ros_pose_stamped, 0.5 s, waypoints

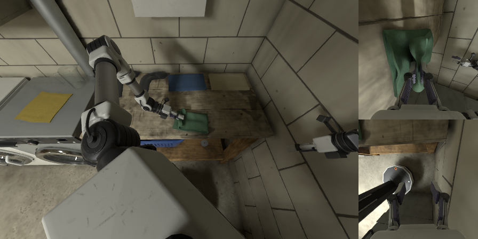R 584 -184 1040, 0 26 -97, 72 -67 -18, 60. L 422 345 900, 51 -74 -43, 24 -36 90, 8. Camera 105 51 1550, 39 38 -84, 70 -72 0
right_pose: {position: {x: 0.5841, y: -0.1841, z: 1.0402}, orientation: {x: -0.913, y: -0.386, z: -0.052, w: 0.121}}
right_gripper: {position: 0.0603}
left_pose: {position: {x: 0.4221, y: 0.3453, z: 0.9002}, orientation: {x: 0.808, y: 0.252, z: 0.160, w: 0.508}}
left_gripper: {position: 0.0082}

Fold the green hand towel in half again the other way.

right_pose: {position: {x: 0.5842, y: -0.1841, z: 1.0401}, orientation: {x: -0.913, y: -0.386, z: -0.052, w: 0.122}}
left_pose: {position: {x: 0.4252, y: 0.3409, z: 0.9096}, orientation: {x: 0.808, y: 0.252, z: 0.160, w: 0.509}}
left_gripper: {position: 0.0441}
